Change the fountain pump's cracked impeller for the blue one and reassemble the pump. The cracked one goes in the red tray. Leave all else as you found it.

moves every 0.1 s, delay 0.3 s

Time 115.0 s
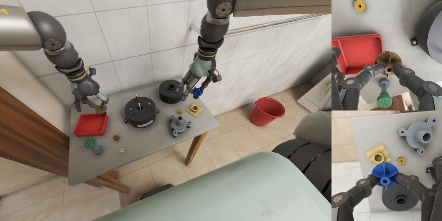C553 R533594350499600499408499462028t500476645i523578645m500522647r477584643e597509317 L426606336503600499599497490010t500519644i523422645m500491647r477421645e395506272

L482507494500509499500e491508496
L491503496500506500500
hold
L500499499
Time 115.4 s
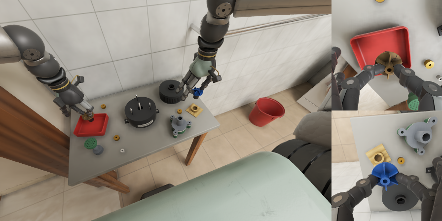C553 R533594350499600499408499462028t500476645i523578645m500522647r477584643e597509317 L411612332504600499597496477010t500519644i523422645m500491647r477421645e385512266

hold
hold
hold
hold
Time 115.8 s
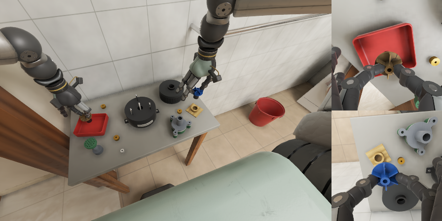C553 R533594350499600499408499462028t500476645i523578645m500522647r477584643e597509317 L409613332504600498596496473010t500519644i523422645m500491647r477421645e384513265

L501498500
hold
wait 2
L500503497
L499508495
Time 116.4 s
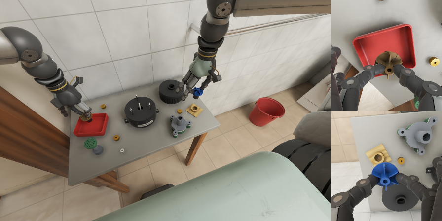C553 R533594350499600499408499462028t500476645i523578645m500522647r477584643e597509317 L410613332504600498596496474010t500519644i523422645m500491647r477421645e384513266

L499515494
L499520495
L500521497
L500517498
L500509499
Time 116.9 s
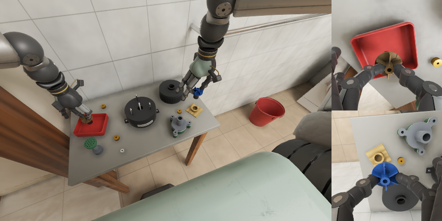C553 R533594350499600499408499462028t500476645i523578645m500522647r477584643e597509317 L409616331504600498596496474010t500519644i523422645m500491647r477421645e383514266

L500504499
L500501499t500489496i500494497m500517491r500494497
L500501499t500501499i500484491m500498497r500487492
Lt500509501i500482489m500484500r500480487
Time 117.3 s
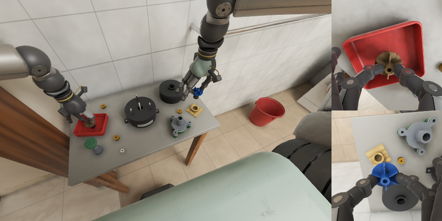C553 R533594350499600499408499462028t500476645i523578645m500522647r477584643e597509317 L409624330504600498596496473010t500519644i523422645m500491647r477421645e382518267

L500501499t500510501i500483489m500482500r500483488
Lt500511501i500487491m500481501r500488491
Lr500493494
Lt500503500m500495500
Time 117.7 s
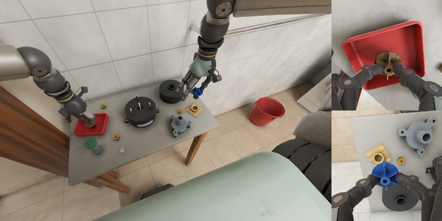C553 R533594350499600499408499462028t500476645i523578645m500522647r477584643e597509317 L409624331504600499596496474015t500520644i523410639m500487645r477411639e382519268

R496498498e494495501 L500495499m500501500
R489498498e487489501 L500488499t500499500m500503500
R477497497e478487505 L502483497500497500500i500498498
R466496497e469488510 L505480494500493500500m500502500
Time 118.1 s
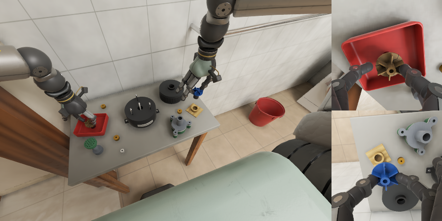C553 R533594350499600499408499462028t500476645i523578645m500522647r477584643e597509317 L409624330504600498596496474043t500530645i523399630m500470646r477398630e382519268

R456496497e462490513 L513480490500489501500
R451496496e458492513 L521482484500485501500
R449497496e455494513 L527484480500482501500t500496500i500498498m500503500
R450496495500500501500e455496511 L528486478500482501500t500495500m500504500
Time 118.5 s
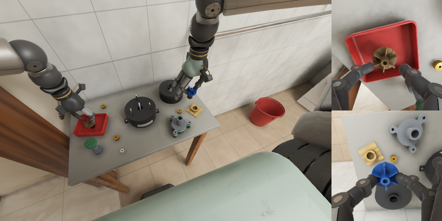C553 R524593350499600499408499462028t500476645i523578645m500522647r477584643e589504318 L410618329504600499598496478039t500529645i523399631m500472646r477398629e382516265

R450497495e455497508 L530489478499482501500t500495500m500504500
R451498496e454499506 L530491478499482501500t500499500i500498498m500502500
R450499497e452501505 L531493478500482501500t500494498i500499499m500509497r500502502
R450500496e452503503 L531494477500482500500t500498500i500498498m500501500r500500501
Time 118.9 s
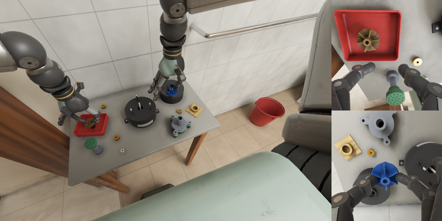C553 R502592349500600499408499462028t500476645i523578645m500522647r477584643e570500323 L421611322502600500600498503035t500527645i523399631m500475646r477398629e382512262

R454503496e456505501 L531496477499482500500t500496499i500498498m500506499r500501501
R461505496e462507500 L531499477499482501500t500502501i500497497m500497502r500499500
R475507498e474507501 L531503478500482501500t500501501i500496496m500498501
R488508499 L531506479500482500500
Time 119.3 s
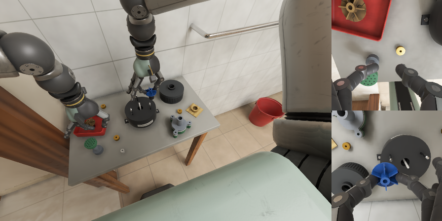C553 R481591348499600499408499462028t500476645i523578645m500522647r477584643e550500325 L434609313501600500596499529024t500523644i523400632m500481645r477398630e383511263

R497506499 L526512482500482500500i500497498m500499500
R501502499500500501500 L519519486500482501500
L511526491500486500500i500497497
L505532496500492500500
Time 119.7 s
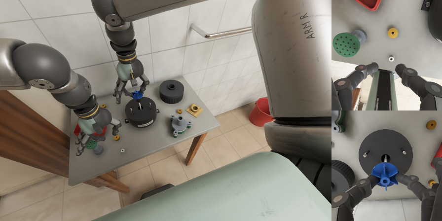C553 R469595347499600500408499462028t500476645i523578645m500522647r477584643e538503325 L448610303501600500584499554027t500523645i523400632m500479646r477398630e388511268

L501529498500497500500i500499499
L500521499
L501511499
Le502500501
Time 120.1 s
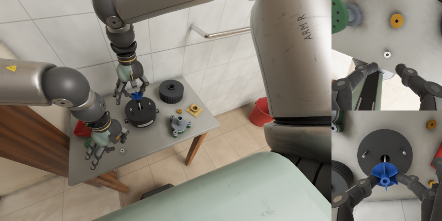C553 R468595347499600499408498462028t500476645i523578645m500522647r477584643e538503326 L453621300500600500572500570027t500524645i523398629m500479646r477398629e390518275

hold
L500499499
hold
R500501499
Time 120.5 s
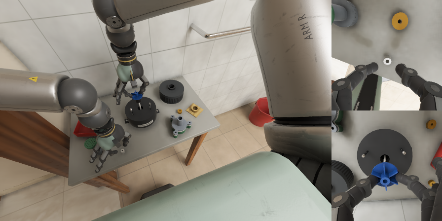C553 R468595347499600499408499462028t500476645i523578645m500522647r477584643e539503325 L453627299500600500571500570027t500524645i523397629m500479646r477398629e391521277

R500503499501500500500
R501505499
R501505499501500500500
R501505500
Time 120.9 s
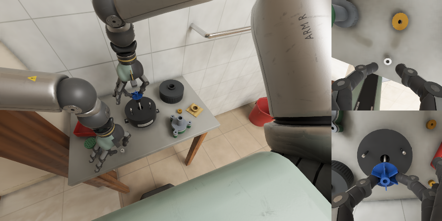C553 R468595347499600499408498462028t500476645i523578645m500522647r477584643e538503325 L453627300500600500572500570027t500524645i523397629m500479646r477398629e391520277

R501505499
R501505499
R500504499
R500504499
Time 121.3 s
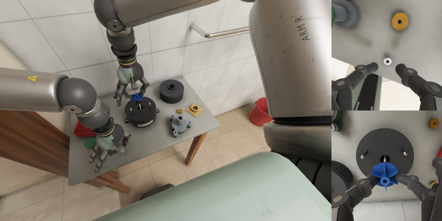C553 R468598347499600501408499462028t500476645i523578645m500522647r477584643e538504326 L453627300500600500572500570027t500524645i523397629m500479646r477398629e391520277

hold
hold
hold
R501504499 L501504499
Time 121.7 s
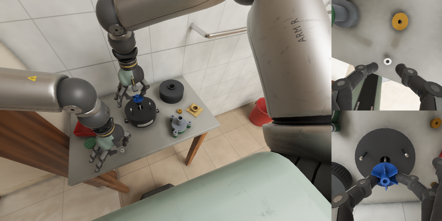C553 R468600347499600501408499462028t500476645i523578645m500522647r477584643e538506327 L453627300500600500572500570027t500524645i523397629m500479646r477398629e391520277

R500511499 L502510498
R500519499 L502514499
R500525499 L501515500t500498500m500501500
R500525498 L500511499t500494500m500504500
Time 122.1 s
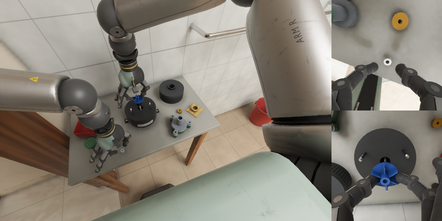C553 R468602347499600501408499462028t500476645i523578645m500522647r477584643e538506327 L453628300500600500572500570027t500524645i523397629m500479646r477398629e391521277

R500522498e495511505 L500505499
R500514499 Lt500494500m500504500
R500507499t500518493m500472488r500505497 Lt500494500m500504500
R500502499t500513495i500506497m500479492 Lt500494500m500504500
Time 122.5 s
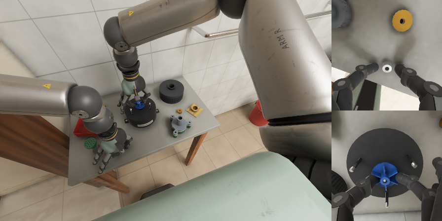C553 R468612347499600501408499462028t500476645i523578645m500522647r477584643e536512330 L453634299500600500572500570023t500521645i523397629m500480646r477398629e392525279

R500500499t500503498i500515491m500494497r500510493 Lt500494500m500504500
Rt500496500i500519489m500504500r500513490 Lt500494500m500504500
Rt500496500i500516489m500506500 Lt500497498m500505498
R501499499t500495500i500512491m500507500r500510492 Lt500491496i500504504m500515494r500504504
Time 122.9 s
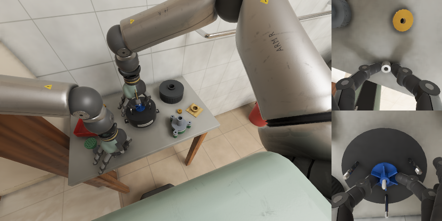C553 R468616347499600501408499462028t500476645i523580644m500522647r477587642e536514331 L453634299500600500572500570012t500515645i523397629m500484646r477398629e392526280

Rt500497500i500506495m500504500 Lt500485492i500506505m500525488r500506505
Rr500506495 Lt500483492i500506505m500526487r500506505
L501499499t500483492i500506505m500526487r500506505
Ri500503497r500503497 L501494499i500506505r500506505
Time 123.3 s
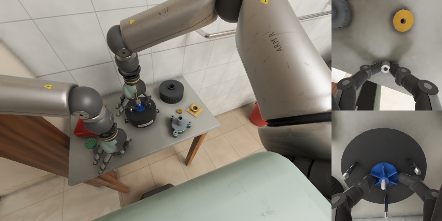C553 R468616347499600501408499462037t500472645i523597634m500527646r477594636e536514331 L453634299500600500572500570009t500513645i523399630m500486646r477399630e392525280

L501488499i500507505r500507505
Rr500504496 L500484499r500507505
Ri500503498r500505496 L500485500
L501491500i500505503r500505503
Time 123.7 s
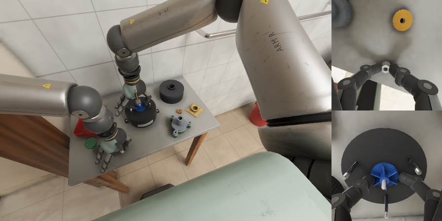C553 R468616347499600501408499462039t500471645i523601630m500527646r477595635e536514331 L453633299500600500572500570008t500512644i523406636m500486646r477406636e392525279

Ri500502498 Li500506503r500503502
Rr500504497
Rr500504496 Li500505503r500502501
R501498499t500498500m500502500 Li500505502r500501500
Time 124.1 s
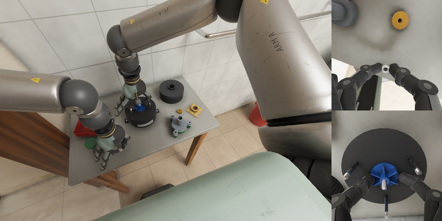C553 R468616347499600501408499462039t500471645i523602629m500527646r477598633e536514331 L453628299500600500572500570008t500512644i523412640m500486646r477412641e391522278

R501492499t500494500m500506500
R501485499t500491500m500509500 Lr500502501
R503476498500498500500t500489500m500511500 Li500503501r500504502
R507469496500497500500t500488500m500512500
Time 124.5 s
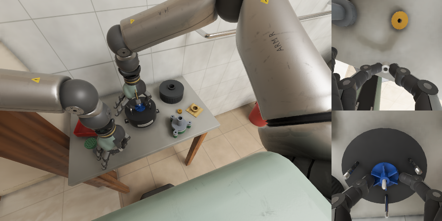C553 R469615347499600501408499462040t500470645i523603629m500528646r477601630e536514331 L453628299500600500572500570008t500512644i523419644m500486646r477415642e391522278

R516470494500497500500t500487500m500512500
R524476491500496500500t500487500m500512500 L501498499500499500500r500503501
R531484488500496499500t500490500m500509500e528486494 L501493500500495500500
R535489487500496499500e531488495 L501486501500491500500
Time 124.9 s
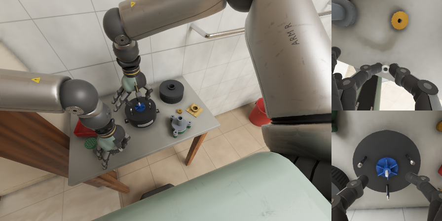C553 R471605346499600501409499459063t500459645i523603629m500540646r477602629e539509329 L453628299500600500572500570008t500512644i523422645m500486646r477418644e391522278

R537495486500495499500e533494497 L503477506500489500500r500502501
R537499486500495500500e534498498 L505470513500489500500
R537503486500496500500e533501497 L508468523500489501500
R536504487500496499500e532502497 L511469530500489501500
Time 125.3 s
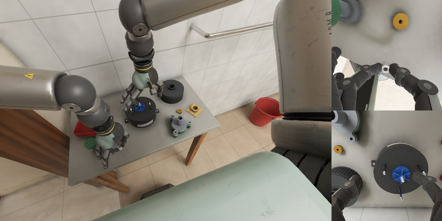C553 R484598341499600501411500454084t500449645i523603629m500550646r477602629e552503327 L453624300500600500565500576008t500512644i523423645m500486646r477421644e391520277

R536508487499496499500e530505497 L513473537500489500500
R535510487499496499500e530506497 L514476540500489500500
R534512487500496499500e529508497 L514480542500489500500
R531514487500495500500e526509498 L515484544500489500500e533494515
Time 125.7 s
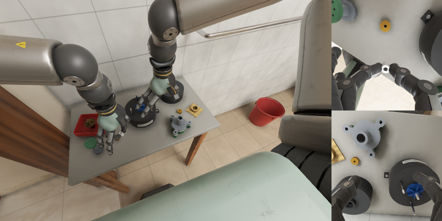C553 R499600336499600501415500448085t500448645i523603629m500550646r477602629e567502325 L457611311500600500551500586008t500512644i523423645m500486646r477422645e395513276

R522514490500495500500 L515489544500489500500e539490514
R513512494500496499500 L515492544501489500500e540494514
R505507497 L513497539501489500500
L510502531501489500500
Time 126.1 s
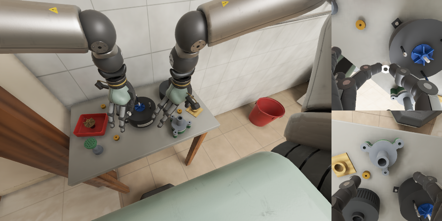C553 R513606330499600500419500442085t500448645i523603629m500550646r477602629e580505324 L463603330500600499536501593008t500512644i523423645m500486646r477422645e407510282

R499499499500500500500 L505506518501492500500
L502507506501496500500
L500505500501498500500
R499499498
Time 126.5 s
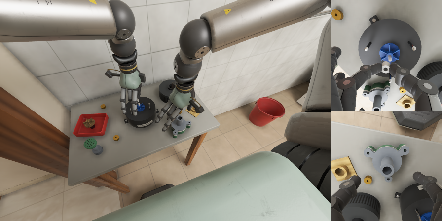C553 R515609329500600500420500440085t500448645i523603629m500550646r477602629e582507324 L469603346500600500521500598008t500512644i523423645m500486646r477422645e422510288

hold
hold
L500499499500500500500
L500501499499500500500
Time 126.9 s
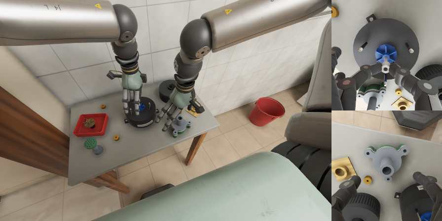C553 R515609329500600500420500440085t500448645i523603629m500550646r477602629e582507324 L469605347500600500518500598008t500512644i523423645m500486646r477422645e423512289

L500504499498500500500
L500505499
L499505499
L499505498m500527486
L499505498
